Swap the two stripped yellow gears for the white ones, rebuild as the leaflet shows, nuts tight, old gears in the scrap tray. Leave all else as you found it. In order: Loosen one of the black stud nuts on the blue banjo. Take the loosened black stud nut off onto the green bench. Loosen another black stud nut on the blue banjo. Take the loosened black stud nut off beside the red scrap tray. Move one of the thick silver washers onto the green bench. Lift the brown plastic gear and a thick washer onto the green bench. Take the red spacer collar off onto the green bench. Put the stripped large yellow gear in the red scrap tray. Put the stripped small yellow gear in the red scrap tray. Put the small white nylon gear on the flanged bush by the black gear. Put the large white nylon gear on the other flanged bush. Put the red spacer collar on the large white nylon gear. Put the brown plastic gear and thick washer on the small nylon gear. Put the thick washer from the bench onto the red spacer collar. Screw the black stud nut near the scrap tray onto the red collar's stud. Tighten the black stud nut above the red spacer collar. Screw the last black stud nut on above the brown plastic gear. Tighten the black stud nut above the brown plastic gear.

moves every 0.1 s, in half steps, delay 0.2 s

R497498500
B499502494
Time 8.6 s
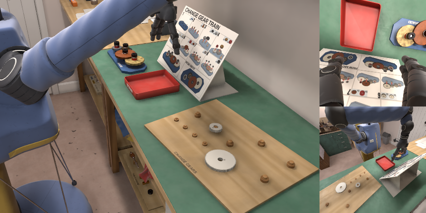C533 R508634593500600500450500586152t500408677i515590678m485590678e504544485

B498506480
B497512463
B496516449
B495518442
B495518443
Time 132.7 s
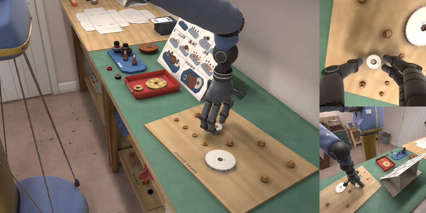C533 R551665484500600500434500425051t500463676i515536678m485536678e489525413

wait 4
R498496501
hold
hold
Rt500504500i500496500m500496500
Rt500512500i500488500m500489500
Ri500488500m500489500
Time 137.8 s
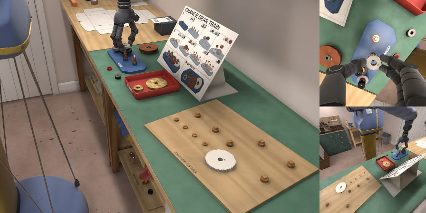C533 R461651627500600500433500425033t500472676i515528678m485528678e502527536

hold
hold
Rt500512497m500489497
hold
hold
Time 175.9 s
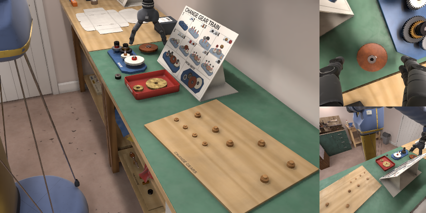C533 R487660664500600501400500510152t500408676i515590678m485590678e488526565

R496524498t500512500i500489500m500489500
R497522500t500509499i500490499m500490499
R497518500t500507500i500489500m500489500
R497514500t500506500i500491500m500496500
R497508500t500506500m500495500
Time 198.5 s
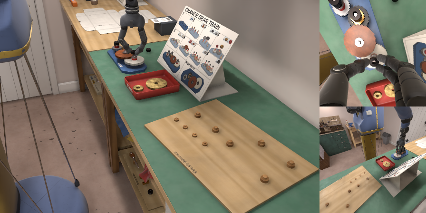C533 R471651614500600500600500498017t500480676i515520678m485519678e492488541

R498508501
R497508502
R497508502
R497508502
R498498501
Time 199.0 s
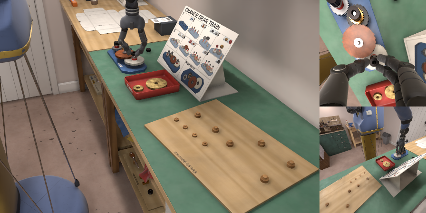C533 R471654614500600500600500498017t500481676i515520678m485519678e492490542

R497496502
hold
hold
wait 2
R497500502500542500500
R498500504500586500500
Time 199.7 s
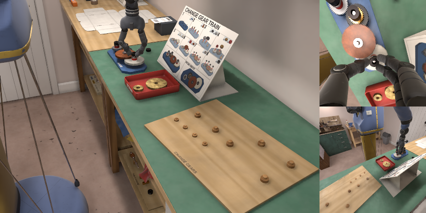C533 R471654614500600500600500498017t500481676i515520678m485519677e492489542

R499500506500600500500
R501500504500600500500e522544476
R501500504498602501500
R501500504498602501500
R502500503500600500500e520546476
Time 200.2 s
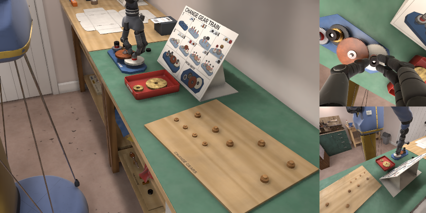C533 R471654615500600500568500427017t500480676i515520678m485519677e498500535

R501500502500598500500
R501500502498598501500e515538479
R503500500498596501500
R503500500498594501500
R502500499500596500500
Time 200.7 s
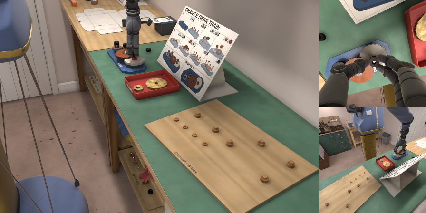C533 R472654615499600500480500402017t500481676i515520678m485519677e503511529

R502500499499596498500e509538486
R500500497497596500500
R499500498498596501500e508536484
R499500498498594501500
R499500496498596501500
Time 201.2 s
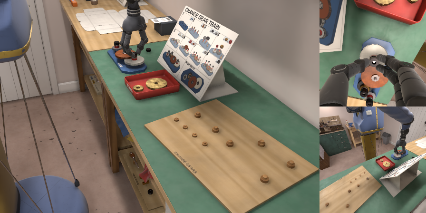C533 R473654615500600500410500457017t500481676i515520678m485519677e506521523

R498500497500596500500e505538484
R498500497497596500500
R496498498498594501500
R496500498498596501500i500491497
R496500498498596501500
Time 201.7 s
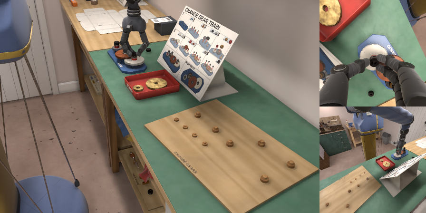C533 R473654614500600500411500546017t500481676i515520678m485520678e507531519

R494500499497594500500e500522500
R494500502497596500500
R494500502500596500500
R496498501500594500500e502526489
R494498502498592501500
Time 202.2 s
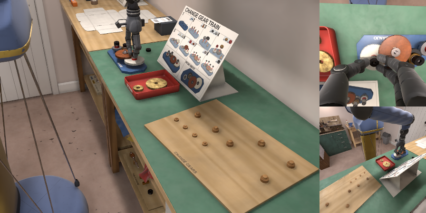C533 R472654613500600500484500599016t500481676i515520677m485519677e507539517

R495498504498590501500
R495500504500590500500
R495498504500576500500e499520496
R497498502500542500500
hold
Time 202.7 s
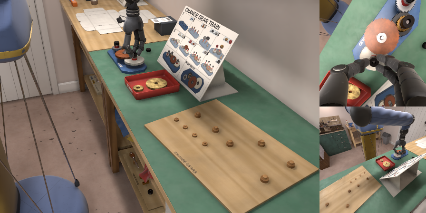C533 R471654613500600500565500576016t500480676i515519677m485519677e507546516

hold
Rt500508497i500493498m500494499e500490503
R497500502500492500500t500503499i500497499m500498499e500470510
R498500501500464500500t500499500i500501500m500501500e501452509
R498498501500434500500t500498500i500502500m500502500
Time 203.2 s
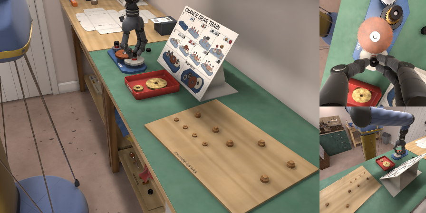C533 R471654614500600500573500569017t500480676i515520678m485519678e507542517

R498498501500418500500t500497500i500503500m500504500
R498498501502408499500t500497500i500504500m500504500e501472504
R498498501502404499500t500495500i500505500m500505500
R498498501502406499500i500503500
R498500501500406500500e499472506
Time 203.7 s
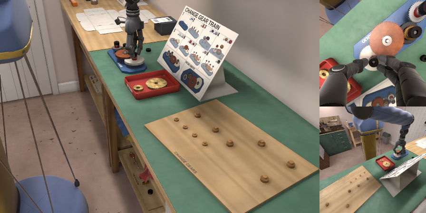C533 R472654614500600500511500599025t500476676i515524678m485523677e507533519

R500498503499406498500i500501500
R501496504502406499500
R498498501502408499500e496472508
R498498501502412499500
R500496503500416500500e498490504
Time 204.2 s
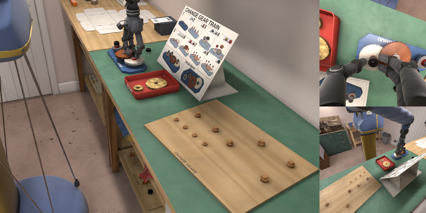C533 R472655614500600500428500570032t500472677i515526678m485526678e506524522

R498498504500414500500
R498498501502410499500
R498496501500408497500
R497498502500406497500e491470519
R496498505500406500500
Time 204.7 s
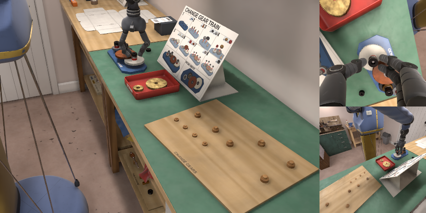C533 R472654614500600500400500491032t500472676i515527678m485526678e505518525

R496498505500406500500e490466517
R496500501502404499500
R498496501502402499500e487462517
R496498501500400500500
R494498502500402500500
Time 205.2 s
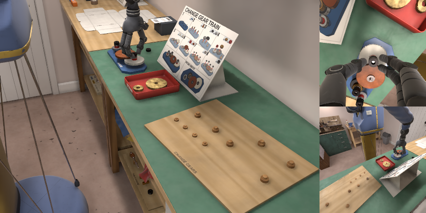C533 R472655615500600500447500415032t500472676i515527678m485526678e502508531

R496498501502404499500e486464518
R498496501502402499500
R496496501500400500500
R496498501500402500500e482466520
R497498500500402500500
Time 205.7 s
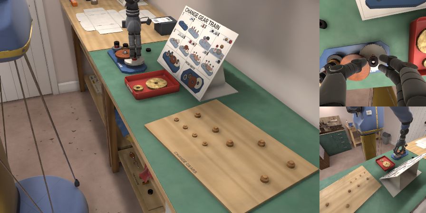C533 R472654615500600500539500408032t500472676i515527678m485526678e497497537

R497498500500402500500e478464524
R497498500503402500500
R497498500503402500500
R499498498500406500500e474468529
R497498500500440500500
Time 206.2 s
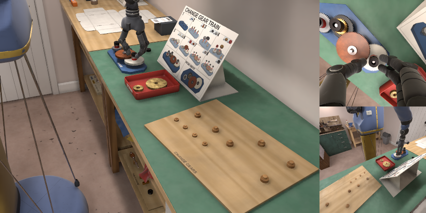C533 R472655614500600500598500479032t500472676i515527678m485526678e490487544

R498496501500480500500
R497498500500498500500
hold
Rt500503500i500497500m500498500
Rt500512500i500489500m500490500
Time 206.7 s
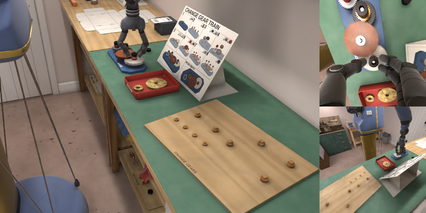C533 R472654614500600500599500515032t500472676i515527678m485526678e488484547

R497498502500506500500i500489500m500489500
R497498502500538500500t500501500i500499500m500500501
R498498504500576500500t500502498i500499499m500501499
R500500503498594501500t500507496i500496498m500497498e527538476
R500500503497598500500t500510496i500493497m500492497
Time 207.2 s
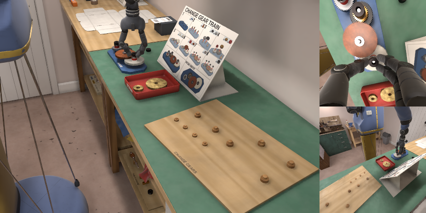C533 R471654614500600500600500494020t500478677i515521678m485521679e491487543

R500498503499600498500m500494498
R500498503500598500500t500511496i500493497m500494498
R500498500500598500500i500493498e521540475
R500498500497598500500
R498496501497598500500
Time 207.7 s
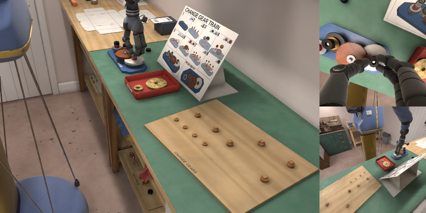C533 R472655615500600501553501415017t500480676i515519677m485519677e497498536

R498498501500598500500e520542476
R499498498500598500500
R499498498498598501500
R499498498498598501500e513538481
R497496500498598501500
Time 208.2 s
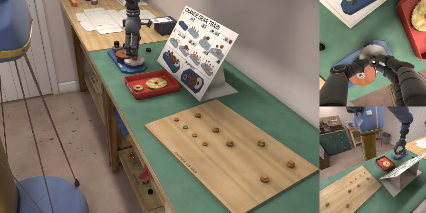C533 R472655615500600501461501408017t500480676i515519677m485519677e502509529

R496498498497598500500
R496498498498596501500e509540486
R496498498500594500500
R496496498500594500500
R494496499498594501500e506534488
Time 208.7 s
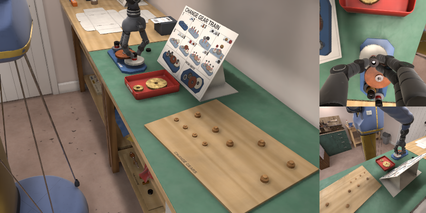C533 R473655614500600500403500477017t500480676i515519677m485519677e505519524

R494498499498594501500
R494496499498594501500
R494496499498594501500e505530489
R494498502498594501500
R494498502498594501500
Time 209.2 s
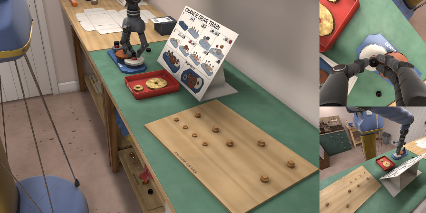C533 R473655614500600500422500563017t500480676i515519678m485520677e507528521

R494496502500594500500e505532489
R494496502500592500500
R494496502498594501500
R495498504498596501500e500528497
R495496504500594500500
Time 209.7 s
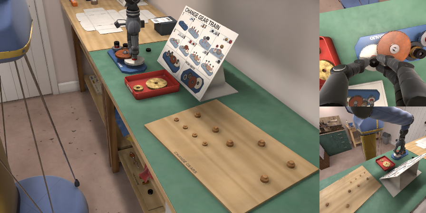C533 R472655613500600500501500600017t500480676i515520678m485520677e507538518

R495496504500594500500
R497496502498576501500
R497496502500538500500e498506501
hold
hold
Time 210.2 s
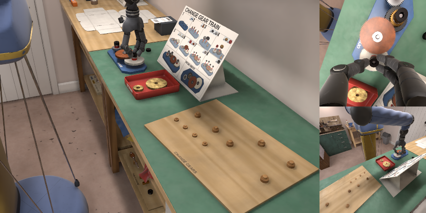C533 R471655614500600500572500569017t500480676i515519678m485519677e507543517

hold
Rt500505498i500496498m500496499e502490499
R498496501500494500500t500501500i500499500m500499500e501470504
R498496501500464500500t500499500i500501500m500501500e499456513
R498498501500432500500t500498500i500503500m500503500
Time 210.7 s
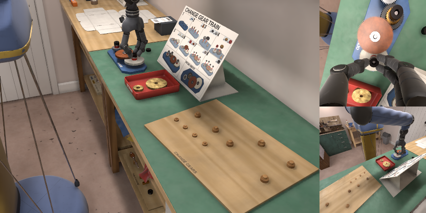C533 R471655614500600501573499569017t500480676i515519677m485519677e507540518

R498498501500416500500t500497500i500504500m500504500
R500498500500410500500t500495500i500505500m500505500e499470506
R500498500502408499500m500505500
R498498501502406499500t500497500m500503501e495468511
R500498503500406500500
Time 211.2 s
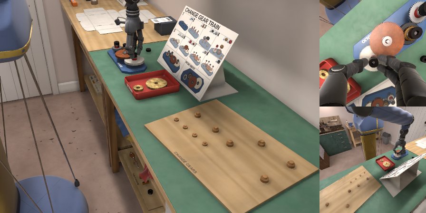C533 R472655614500600500511500599028t500474677i515525678m485524677e507530520

R500498503500408500500i500501500
R500498503502414499500
R500496500502416499500e498488501
R498498501502412499500
R498498504502408499500
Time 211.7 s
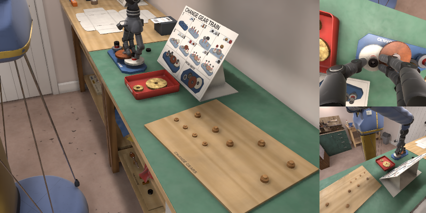C533 R472655614500600500431500572032t500472677i515526678m485527678e506523523

R498496504499406498500
R498498504499406498500e491464519
R497498502502406499500
R497498502502404499500e491464514
R498498501500402500500
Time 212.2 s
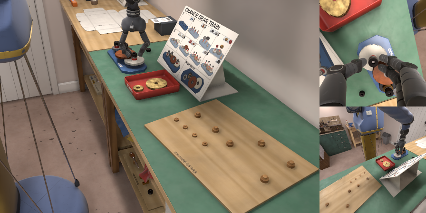C533 R472655614500600500400500491032t500472677i515526678m485527678e504514527

R498496504500402500500
R495498504502402499500e487464519
R496498501502402499500
R496498501502402499500
R496498501500402500500e482464523
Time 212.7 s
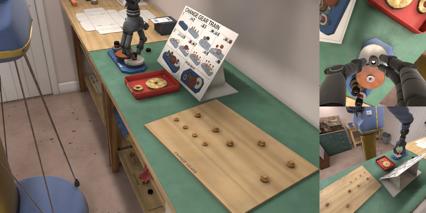C533 R472655615500600500449500414032t500472677i515526678m485527678e500504533

R496498501500402500500
R497496502502402499500
R496498501502402499500e479462522
R497498500500402500500
R496498501500402500500
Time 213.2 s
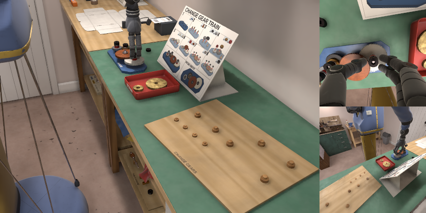C533 R472655615501600500540500408032t500472677i515527678m485527678e494493540

R497498500500402500500e476470528
R499498498500402500500
R497498500503402500500e471466528
R497496500503408500500
R497496500500444500500
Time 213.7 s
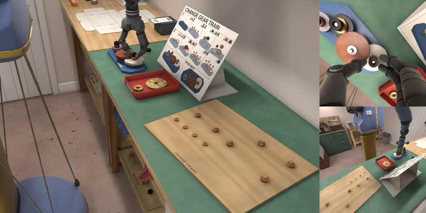C533 R472655615500600500598500480032t500472677i515527678m485527678e486483549

hold
R498498501500498500500
hold
Rt500504500i500496500m500495500
Rt500512500i500488500m500487500e511514492
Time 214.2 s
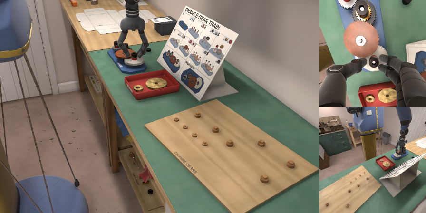C533 R472655614500600500599500515032t500472677i515527678m485527678e484480551

R498498501500508500500e524528478
R498498501500544500500t500502499i500499499m500498499e537542463
R498500501500580500500t500504497i500499498m500496497
R500500503498594501500t500509495i500495497m500493496
R498498504497598500500t500510496i500494498m500493497
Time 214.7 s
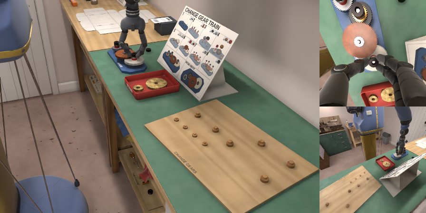C533 R472655614500600500600500492019t500478677i515520678m485520679e490487544

R498498504499598498500t500511496i500494498m500493498
R500496503499600498500e524540472
R500496503498598501500
R498498501498598501500m500492497e521538475
R500496500500598500500
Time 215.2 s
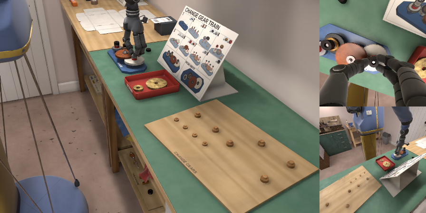C533 R472655615500600500551500414017t500480676i515519677m485519678e497499536

R498498501499598498500
R498498501497598500500
R498496501498598501500e515538479
R500496500500600500500
R499496498500598500500
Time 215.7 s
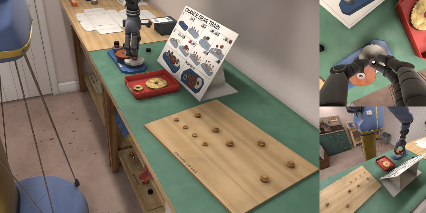C533 R472655615500600500460500408017t500480676i515519677m485519678e502509530

R497496500498596501500e512538482
R497496500498596501500
R497496500497594500500
R497496500497594500500e508532487
R496496501500592500500
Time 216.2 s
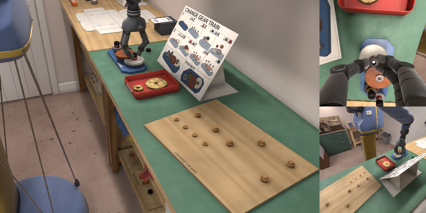C533 R473655614500600500402500478017t500480676i515519677m485519678e505520525

R496496501500588500500e503512493
R496496501498584501500
R496496501498586501500e505524489
R496496501500592500500
R496496501500594500500e503532490
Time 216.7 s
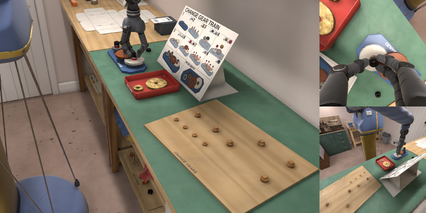C533 R472655614500600500420500560017t500480676i515519677m485518678e506526522

R494496502498594501500
R495496504498596501500
R495496504500596500500e503530490
R495496504500594500500
R495496504500594500500
